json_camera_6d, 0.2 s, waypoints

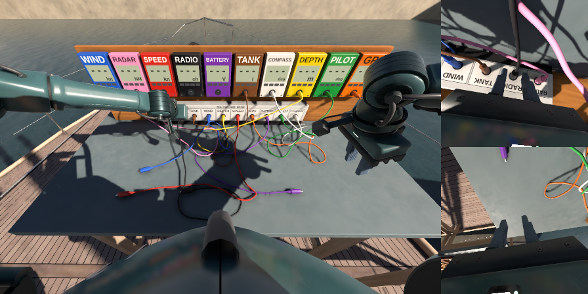R 319 38 375, 34 64 69, -6 -72 69, 31. L -169 -119 646, 0 -1 100, -100 -1 0, 31. Base. Head 0 46. Camera 440, 0 -70 -72
{"right": {"position": [0.319, 0.038, 0.375], "rotation": [-0.938, 0.275, 0.211, -0.055, -0.720, 0.691], "gripper": 0.031}, "left": {"position": [-0.169, -0.119, 0.646], "rotation": [-0.008, 1.000, 0.011, -1.000, -0.008, 0.004], "gripper": 0.031}, "base": [0.000, 0.000, 0.000], "head": [0.000, 0.801]}

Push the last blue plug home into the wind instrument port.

{"right": {"position": [0.319, 0.038, 0.375], "rotation": [-0.938, 0.275, 0.211, -0.055, -0.720, 0.692], "gripper": 0.031}, "left": {"position": [-0.169, -0.123, 0.632], "rotation": [-0.002, 1.000, 0.007, -1.000, -0.001, -0.002], "gripper": 0.031}, "base": [0.000, 0.000, 0.000], "head": [-0.001, 0.801]}
